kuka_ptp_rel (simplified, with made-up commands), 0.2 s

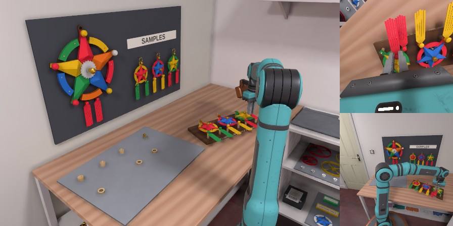R joints 79 3 103 0 74 -43, 184 -608 97, 1 1 -100, 59 81 1, 12. Camera 85 719 708, 36 -82 -44, -92 -39 -1

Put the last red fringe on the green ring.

PTP_REL {A1 1.69, A2 1.52, A3 -1.35, A4 -0.02, A5 -0.19, A6 -1.69}
GRIP(9.0)
